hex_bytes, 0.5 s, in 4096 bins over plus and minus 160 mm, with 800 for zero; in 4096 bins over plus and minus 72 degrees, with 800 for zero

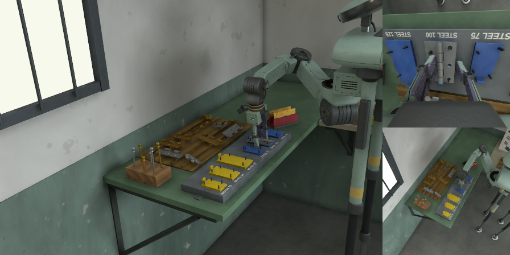R 237 714 1567, 10 98 15, -55 18 -81, 45. Base. Camera 768, -2 38 92, 100 6 0

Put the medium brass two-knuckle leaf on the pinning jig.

6BB80165C800800800953800800800
